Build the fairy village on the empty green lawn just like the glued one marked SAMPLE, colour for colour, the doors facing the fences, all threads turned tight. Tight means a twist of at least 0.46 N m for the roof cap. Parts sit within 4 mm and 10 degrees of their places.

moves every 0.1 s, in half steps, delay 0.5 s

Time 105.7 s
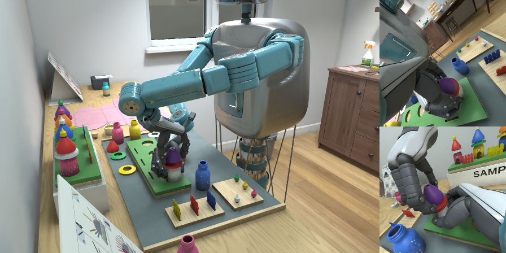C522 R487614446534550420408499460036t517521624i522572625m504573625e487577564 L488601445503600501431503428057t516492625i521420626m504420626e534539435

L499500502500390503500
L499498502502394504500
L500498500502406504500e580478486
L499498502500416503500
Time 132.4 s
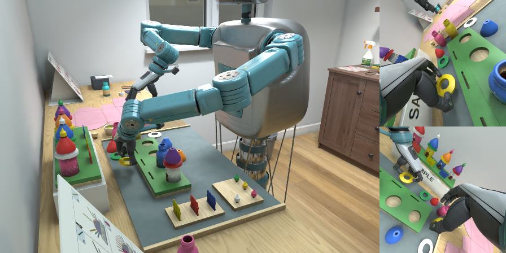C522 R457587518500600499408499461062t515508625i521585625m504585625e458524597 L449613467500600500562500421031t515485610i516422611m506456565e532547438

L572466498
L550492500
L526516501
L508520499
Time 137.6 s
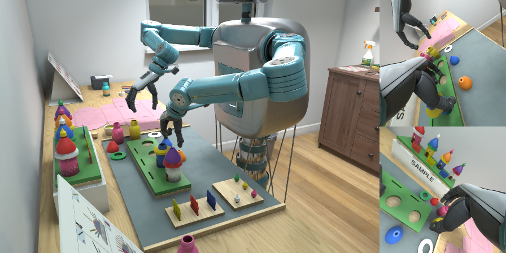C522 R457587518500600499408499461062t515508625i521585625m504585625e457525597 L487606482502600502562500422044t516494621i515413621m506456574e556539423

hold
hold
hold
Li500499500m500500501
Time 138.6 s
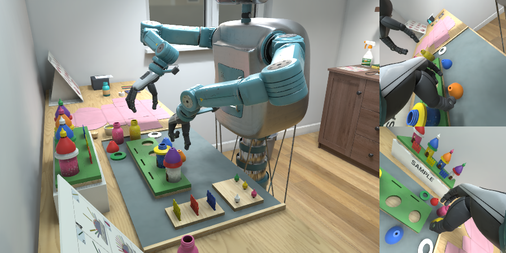C522 R457587518500600499408499461062t515508625i521585625m504585625e457525597 L490610487500600501562501422046t516495621i516410622m506457578e556540423

Lm500487499
hold
hold
L500508500t500495501i500505501m500508500
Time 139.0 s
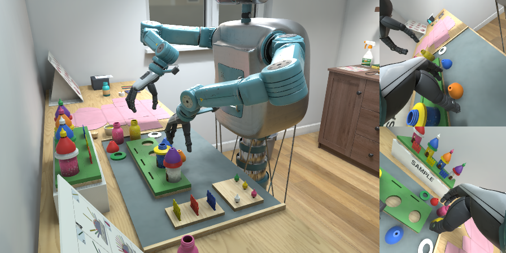C522 R457587518500600499408499461062t515508625i521585625m504585625e457525597 L490610487500600501562501422094t516511624i521397625m504406626e556540423

L500518500498500499500t500489501i500511501m500512500
L500524500t500487501i500512501m500512500
L500524500t500487500i500512500m500512500
L500528500t500491500i500507500m500507500
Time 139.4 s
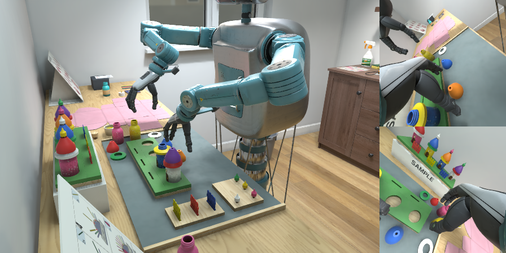C522 R457587518500600499408499461062t515508625i521585625m504585625e457525597 L490610487499600501562501422096t515513623i521394624m504394625e556540423

L500532500i500503500m500502500
L500532500t500497500i500501500m500502500
L500530500i500499500m500501500
L501526498t500495500i500503500m500502500
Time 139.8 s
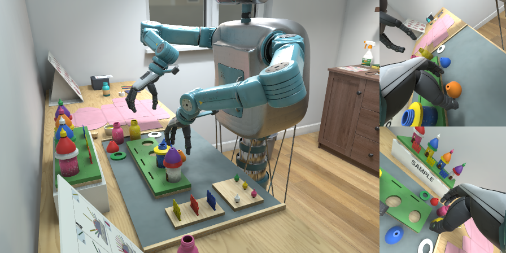C522 R457587518500600499408499461062t515508625i521585625m504585625e457525597 L490614487500600500562500422079t515500624i521407626m504406625e555542424

L500520500t500498500i500501500m500502500
L500510500t500498500m500501500
Lt500494500i500503500m500503500
Lt500489500i500506500m500504500
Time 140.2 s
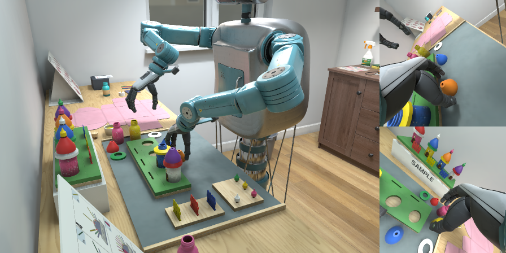C522 R457587518500600499408499461062t515508625i521585625m504585625e457525597 L490621487500600500562500422066t515493624i521412626m504412625e554546425

Lt500488500i500507500
Lt500492500m500504500
R500502500 L500506500t500498500m500501500e496496502
Re503492497 L500508500t500501500i500501500e496492505
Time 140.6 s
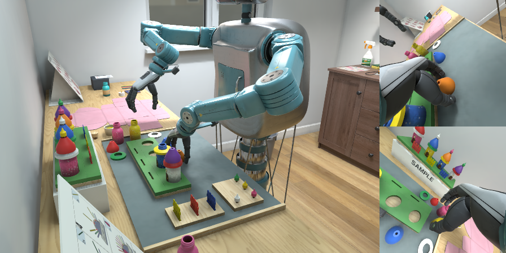C522 R457586518500600499408499461062t515508625i521585625m504585625e457525597 L490623487500600500562500422062t515490624i521413626m504414625e554547425

R498502499e505488497 L500508500t500502500m500499500e496490507
R498502499e507486498 Lt500502500i500499500e497490510
Re507486498 Lt500502500i500498500e498486512
Re510484498 Lt500503500m500499500e497484513
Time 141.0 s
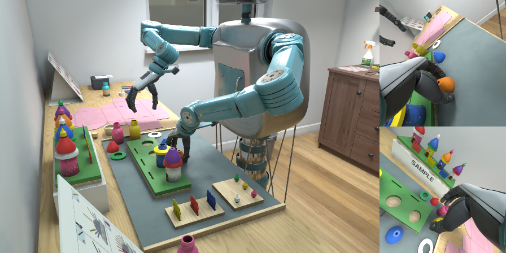C522 R457587518500600499408499461062t515508625i521585625m504585625e458525597 L490623487500600500562500422052t515485625i521418626m504418625e554546425

Re510482498 Le497482516
Re510482498 Le497482516
Re510482498 Li500498500e497482516
R500500500e508484496 Le498484514
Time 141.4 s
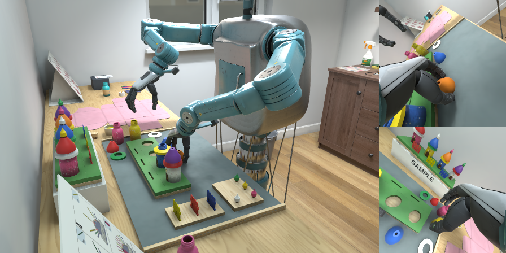C522 R457587518500600499408499461062t515508625i521585625m504585625e459522597 L490623487500600500562500422053t515486624i521419626m504417625e553543427

Re507486498 L503506500i500498500e498488512
R500498500e504490498 Le499492510
Re503494500 L501504498t500503500
hold
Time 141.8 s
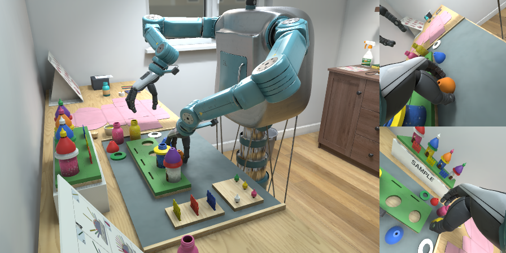C522 R457587518500600499408499461062t515508625i521585625m504585625e461518596 L490623487500600500562500422054t515487624i521419625m504417625e552539430

hold
hold
L503490497500520500500m500499500
L503472497498540499500
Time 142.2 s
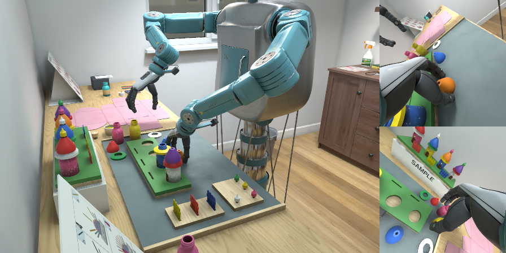C522 R457587518500600499408499461062t515508625i521585625m504585625e462515596 L490623487500600500562500422055t515487624i521418625m504416625e552537432

L501454498500554500500t500502500i500499500
L503448500500560500500i500499500
L502460501502546501500
L499480502500522500500
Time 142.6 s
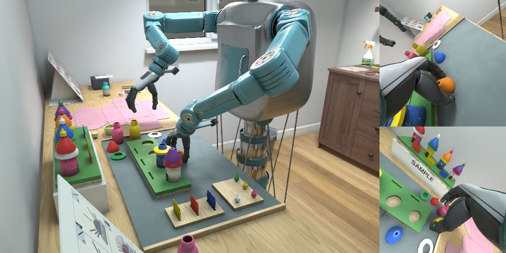C522 R457587518500600499408499461062t515508625i521585625m504585625e462516596 L490623487500600500558500419057t515489624i521417625m504416625e552536432

L500496500
hold
L500500500500500500500
L500506500500504500500
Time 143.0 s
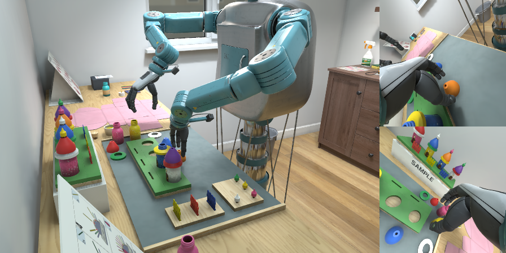C522 R457586518500600499408499461062t515508625i521585625m504585625e462515596 L491613487500600500525500403059t515490624i521416625m504416625e550535432

L500514500500510500500
L497530500500512500500
L499542502500510500500
L500544500500506500500
L500536500
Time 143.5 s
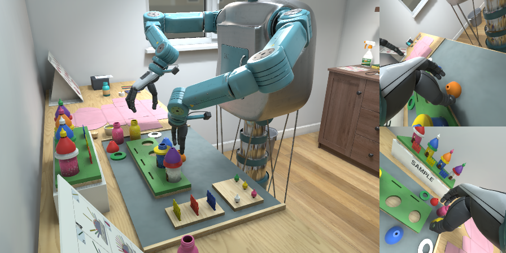C522 R457586518500600499408499461062t515508625i521585625m504585625e462515596 L491613487500600500522500402059t515490624i521416625m504416625e550535433

L500522500
hold
L500504500
hold
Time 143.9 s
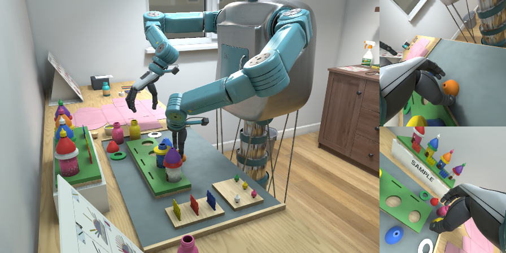C522 R457587518500600499408499461062t515508625i521585625m504585625e462515596 L491619487500600500515500401059t515490624i521416625m504416625e548540436

Li500499500
L500502500
R500498500e499502502 Le498498496
Re496506502 Lm500499501e499502492
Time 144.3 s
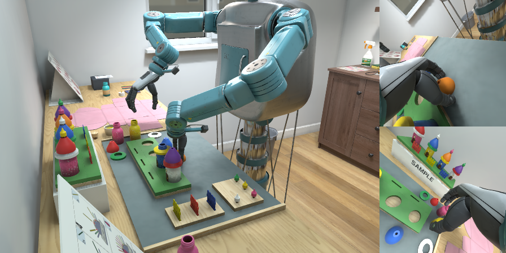C522 R457586518500600499408499461062t515508625i521585625m504585625e462515596 L490623487500600500514500401059t515491624i521416625m504416625e547542437

Re493510502 Le500508487
Re492512504 Le501514483
Re492516504 Lm499499501e501516483
Re492518504 Li500499500e501516483
Re490518502 Lm499498501e500516484
Re492516501 Le500516484
R498500499e494512500 L500504497i500501500e500514487
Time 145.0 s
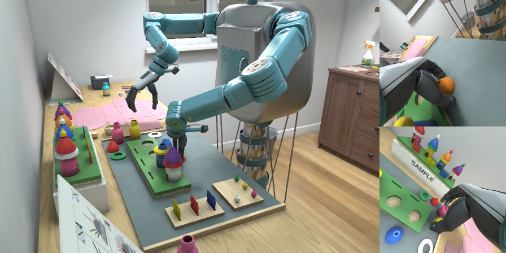C522 R457586518500600499408499461062t515508625i521585625m504585625e461517596 L490623487500600500514500401060t515491624i521416625m504416625e547543434

R498502499e496510499 Le501510493
Lm499497500
hold
hold
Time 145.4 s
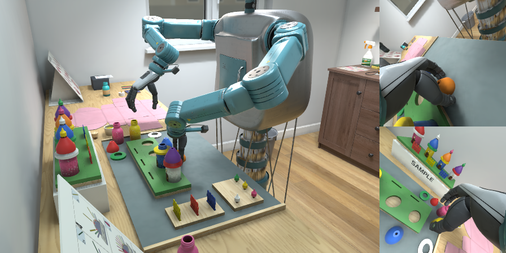C522 R457586518500600499408499461062t515508625i521585625m504585625e459521597 L490623487500600500514500401060t515491624i521415625m504417625e547547431

Lm500498500
R500502500 L500504500
hold
R496498499500494500500 L500498500500506500500m500499501
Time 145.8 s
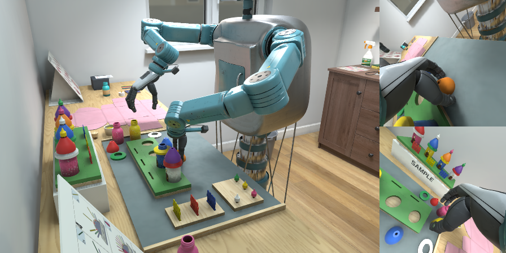C522 R457586518500600499408499461062t515508625i521585625m504585625e458522597 L490623487500600500514500401060t515490624i521416625m504415625e548548430

R480486493500476500500 L500484500500522500500
R462474486500458500500 L500466500500540500500
R450466481501446498500 L498452499498554499500m500501500
R450466481503442500500 L500450500498558499500m500502499
R456470484502450501500 L499458502500550500500
R469480490499464502500 L500472500500534500500e470484514
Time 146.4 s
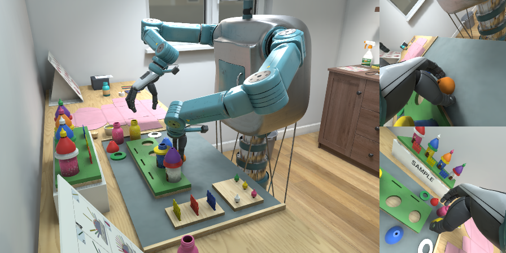C522 R456586517500600499409499458062t515508625i521585625m504585625e458522599 L491622487500600500511500401060t515491624i521416625m504414626e547548430

R484490494e500494506 L500486500498518499500
R496498499500494500500
L500500500
hold
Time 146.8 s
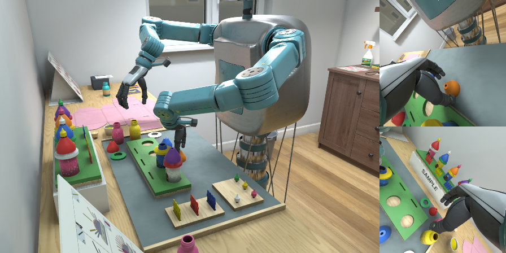C522 R447579514500600501431501428062t515508625i521585625m504585625e458520604 L490613487500600500474500403060t515491624i521416625m504415625e540545433

R500500500
L500522500
L500550500502498501500
L500564500
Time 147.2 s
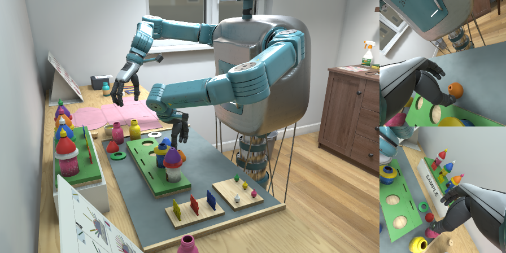C522 R444577513500600500440500420062t515508625i521585625m504585625e458519605 L490610487500600500463500407060t515491624i521416625m504416625e538543434

L501558498
L500538500500500500500
L500518500
hold
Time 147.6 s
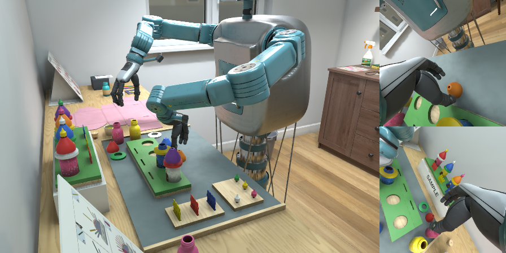C522 R444577513500600500440500420062t515508625i521585625m504585625e458519605 L490615487500600500463500407060t515491624i521416625m504416625e537546435

Li500499500
Lt499500500
Lt499496500i500504500m500503500
Lt499490500i500510500m500509500
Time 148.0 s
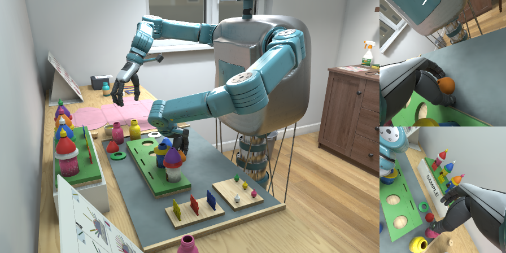C522 R444577513500600500440500420062t515508625i521585625m504585625e458519605 L490623487500600500464500407060t516491624i521416625m504416625e537550437

Lt499488500i500512500m500512500
Lt499488500m500506500
Li500505500m500504500
Lt500496500i500505500
Lt500496499m501500500
Lt500492499i499506499m500502500
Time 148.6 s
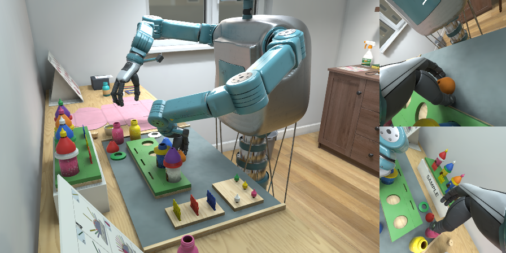C522 R444577513500600500440500420062t515508625i521585625m504585625e458519605 L490623487500600500464500407050t515487625i522421626m504424625e537550437

Lt501479496i499513497m500506498
Lt502469492i499521495m500511497
R500502497498502499500 L501498498t503468491i499520495
R506510490494506492500 L501470498i499520495m501511497
R517518480487510484500 L500436497500494500500t502471492e507462482
R523526473483512480500 L497408495500480500500t501479496i499515497m501509498e519448471
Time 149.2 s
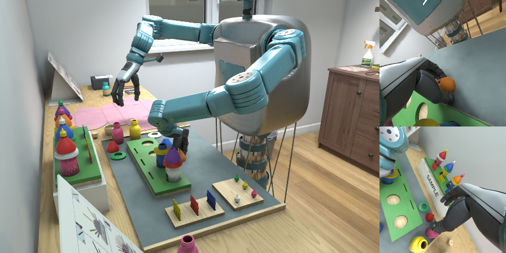C522 R444577513500600500440500420062t515508625i521585625m504585625e458519605 L490623487500600500464500407042t515483624i521426625m504427625e537551437

R526530470480514478500 L495406490500460500500t501480496i499514497m500508498e534448466
R526532467478516476500 L490426487501440498500t501482496i499512497m500507498
R528532466477516475500 L489452482501426498500t501484497i499511498
R528534466475516476500 L489474482501420498500i500510498m501506498
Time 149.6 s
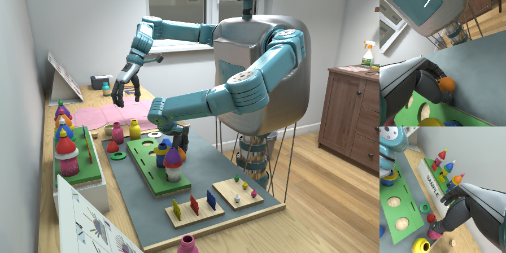C522 R445579510505600496437500422062t515508625i521585625m504585625e458521605 L490617487500600500465500406039t515482624i521427625m504427625e538547435

R528534466474516478500 L489484482500420500500t501483497i500511498e555476473
R530534468474516478500 L489488482500420500500t501481496i499512497m501507498e547474479
R530534468473518480500 L489488482502420501500e544472482
R528534466473518480500 L489488482502418501500t501480496
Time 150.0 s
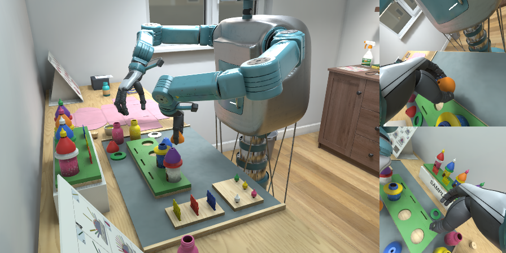C522 R451584504519597482430500429062t515508625i521585625m504585625e457527604 L489602485500600500496500400040t515482624i521427625m503427625e544540430

R530536468473516482500 L489488482501418498500t501479496i500513497m500508498
R528536466473516482500 L489488482501418498500
R531536466470516483500 L486488483500418500500
R531536466470516483500e539590494 L487486481500418500500i499513497
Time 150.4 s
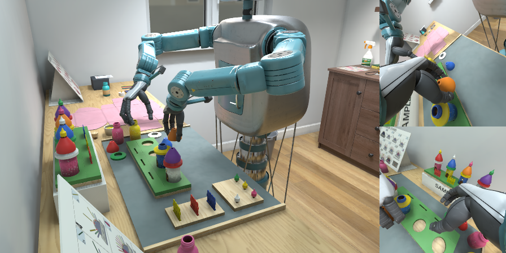C522 R458592495531586459421500439062t515508625i521585625m504585625e458541603 L486598480500600500557500418040t515483624i521427625m504428625e557533423

R531536466470518485500e548592493 L487488481502418501500
R533536465470518485500 L486488483502418501500
R534540460472516487500 L486488483500418500500
R533542446481510492500 L486488483498418499500
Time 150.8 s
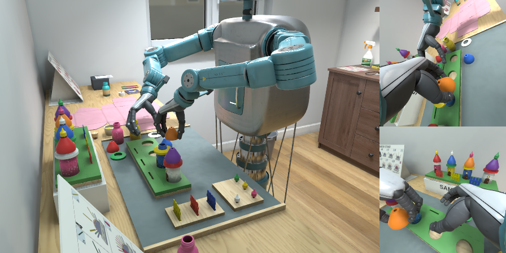C522 R464599488536571440415500448062t515508625i521585625m504585625e463558602 L484596477501600500593499463040t515482624i522427625m503428625e560532422

R531542439 L487490481498418499500e438500526
R524536444 L487490481500418500500e434496531
R517526462 L489490482498420499500
R508512481 L489494485498422499500
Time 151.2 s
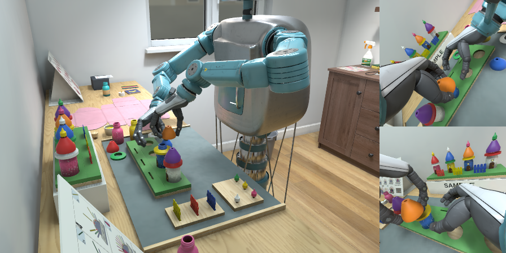C522 R471606479535553423409500459062t515508625i521585625m504585625e475577599 L481593473500600501598500521040t515482624i522427625m503428625e555534424

L490504487498434499500
R500500500 L495526493500460497500
L498538496
L501528498500498500500t502480496
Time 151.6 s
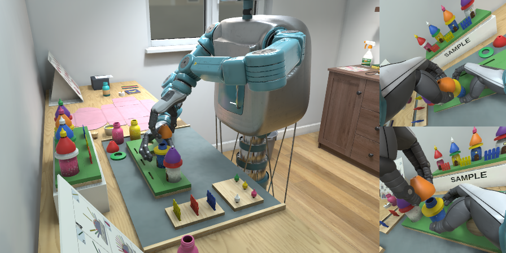C522 R476613468535550421408500460062t515508625i521585625m504585625e483584589 L478591469499600501570500571040t515482624i522427625m503428625e542534430

hold
hold
hold
Rt500504500i500496500m500496500 L500502500498500499500
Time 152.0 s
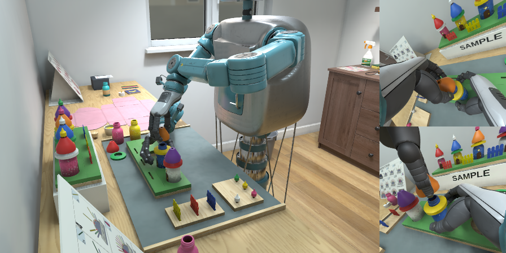C522 R477613468534550421408500460062t515508625i521585625m504585625e484585588 L477595467500600501545499589040t515482624i522427625m503428625e536538435

Rt500505500i500495500m500495500 L498504499497500497500
Ri500495500m500495500 L498506499497500497500
Rt500501500i500499500m500500501 L498508499
Rt500508499i500495500m500498500 L500508500
Rt500502500i500499500m500499500 L500506500
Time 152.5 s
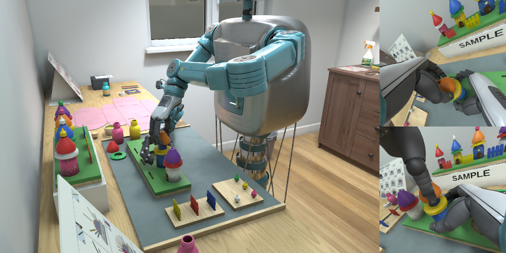C522 R477613468534550421408500460062t515508625i521585625m504585625e484585588 L477596467500600500545500589040t515483624i522427625m503428625e536539435

Rm500499500 L500504500
L500504500
Ri500501500 L500506500
L500508500
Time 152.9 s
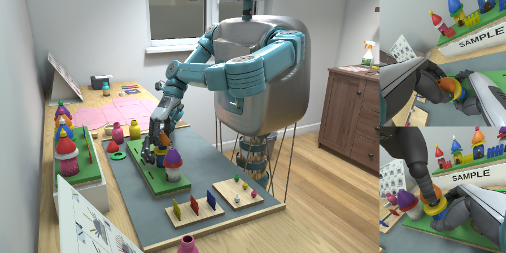C522 R477613468534550421408500460053t515512625i521580625m504581625e484585588 L477597467501600499545501590040t515483624i522427625m503428625e535540435

L500508500
Le497494503
hold
hold
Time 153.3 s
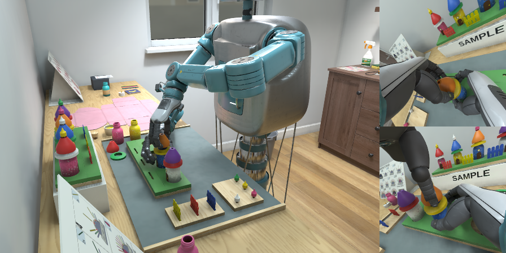C522 R477613468534550421408500460050t515514624i521579625m504580625e484585588 L477598467501600499545501589040t515483624i522427625m503428625e535540435

L500502500
Rt500501500i500499500m500499500
Rt500507500i500493500m500493500
Rt500512500i500488500m500488500
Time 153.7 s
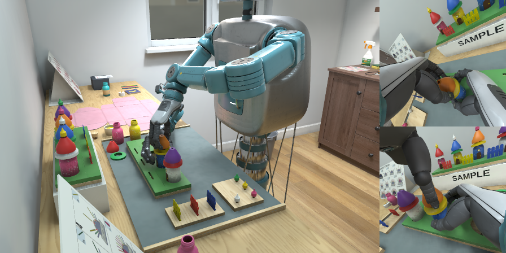C522 R477613468534550421408500460050t515514625i521579625m504580625e484584588 L477599467501600499545501589040t515483624i522427625m503428625e535540436

Rt500506499i500497499m500498499
Rt501515497i500494499m500499499
Rt502527492i499487496m500495497
Rt503531490i499483495m500491497
R497500500t503532490i499480495m500488497 L500502500498518499500
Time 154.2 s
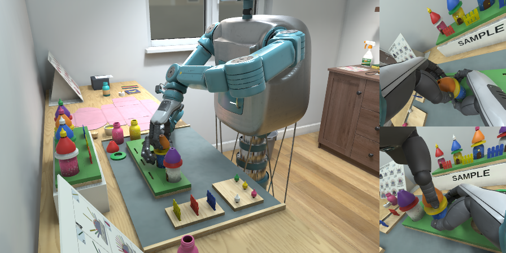C522 R477613468534550421408500460043t515517625i521575625m504576626e484584588 L477599467501600499545501589040t515483624i522427625m503428625e535540436

L500502500498542499500
Ri500480495 L500502500501570498500
L500502500503594500500e574480453
L500502500502608501500
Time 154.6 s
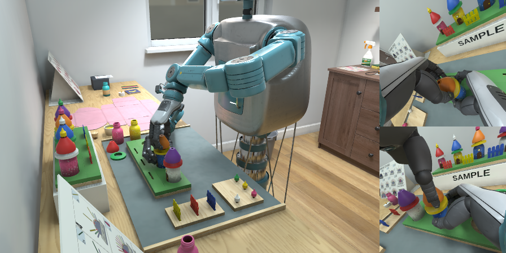C522 R477613468535550421408500460038t515521624i521573625m504574625e484584588 L477599467501600499545501589040t516483624i522427625m503428625e535540436

L502502501500614500500
L502502501500610500500t499479496m501508498e565476473
L502504501501604498500e536456486
L502504501503592500500e511444496
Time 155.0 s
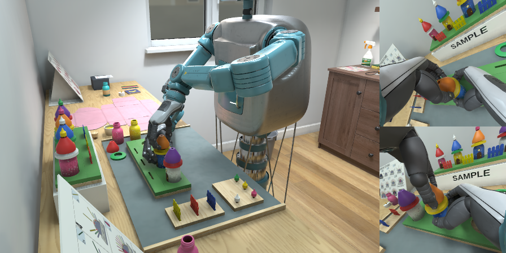C522 R477613468534550421408500460037t515521624i521572625m504573625e484584588 L477600467502600498573500568040t516483624i522427625m503428625e544537429

L500502500503578500500
L500502497502566501500e492476504
L500502497500562500500
L498502499500566500500
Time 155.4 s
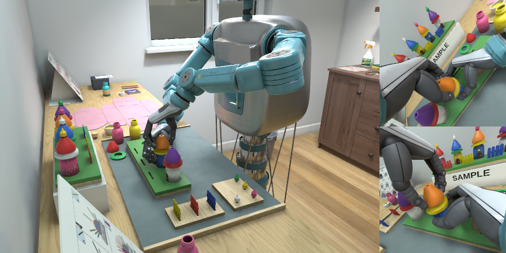C522 R477613468534550421408500460037t515520624i522571625m504573625e484584588 L477600467501600497600499497040t516482624i522427625m503428625e557531423

L500504500501574498500
L500502500501580498500t501480496
L500504500501590498500e448532524
L502504501500602500500
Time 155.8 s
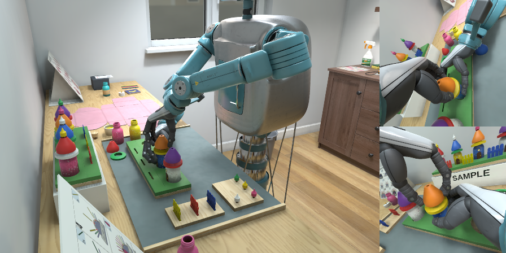C522 R477613468534550421408500460037t515520624i522572625m504573625e484585588 L477600467499600498584500446040t515483624i522427625m504428625e556525424

L502504501500610500500
L502504501501614498500e409514561
L502504501500614497500
L500502500498614499500
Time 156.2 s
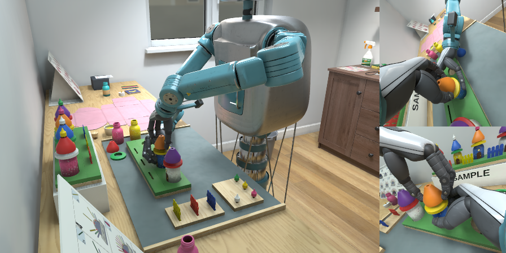C522 R477613468534550421408500460037t515520624i522572625m504573625e484584588 L477600467499600499545500411040t515483624i522427625m504428625e549533426

L501504498498612499500e427500574
L501504498498612499500
L500504500498614499500
L500502500498612499500e466488547
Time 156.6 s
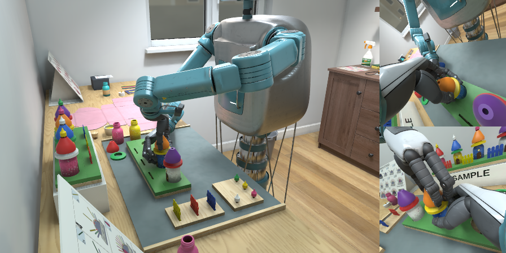C522 R477613468534550421408500460037t515520624i522572625m504573625e484584588 L477600468499600501470501405040t516483624i522428625m504428625e532536438

L500502500498594499500
L501502498498572499500
L501504498498544499500
hold
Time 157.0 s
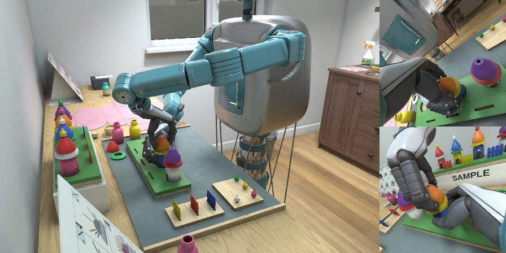C522 R477613468534550421408500460037t515520624i522571625m504573625e484585588 L477600467500600502411500455040t516483624i522428625m504428625e519536451

Lt499480496m501507497
hold
hold
L500500500500500500500
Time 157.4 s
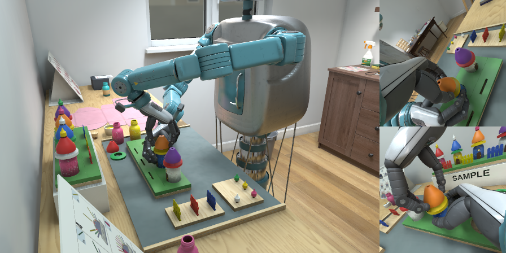C522 R477613468534550421408500460037t515520624i522571625m504573625e484585588 L478600467501600502401501510040t516483624i522428625m504429625e517534455

hold
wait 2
L500500500
hold
hold
